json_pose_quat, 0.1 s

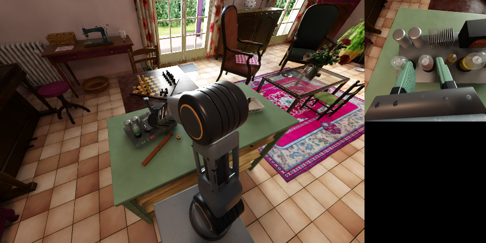R 536 117 136, 69 32 -65, 41 -91 -1, 43. Base. Camera 14 135 652, 63 -27 -72, -39 -92 0
{"arm": {"position": [0.536, 0.117, 0.136], "rotation": [0.092, -0.888, -0.188, -0.408], "gripper": 0.043}, "base": [0.000, 0.000, 0.000]}

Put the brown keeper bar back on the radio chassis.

{"arm": {"position": [0.518, 0.111, 0.138], "rotation": [0.076, -0.918, -0.095, -0.377]}}
